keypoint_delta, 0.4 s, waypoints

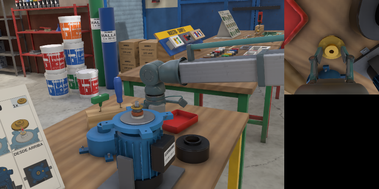R 28 428 817, 0 100 0, 18 0 -98, 54. Base. Camera 451, -2 31 95, 100 5 0

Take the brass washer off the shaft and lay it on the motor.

R499445496500499500501499501 B500500500
